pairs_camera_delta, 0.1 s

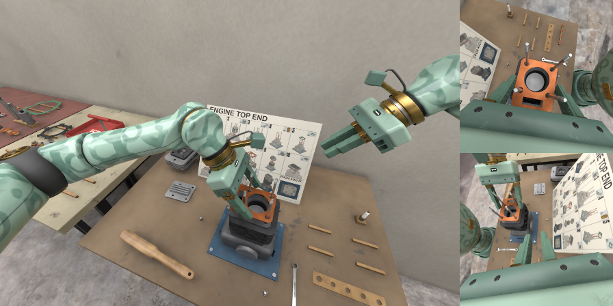R 230 -11 397, -66 50 56, 11 -67 73, 19. L 51 106 406, 53 74 41, -34 63 -70, 79. Base. Head 0 41. Camera 568, 0 -75 -66

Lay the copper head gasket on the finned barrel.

R: position x=+0 y=+0 z=+0 | L: position x=+0 y=+3 z=+3 rotation rx=+0.1 ry=+0.0 rz=+0.0 grip=-14 | base forward=+0 left=+0 turn_left=+0.0
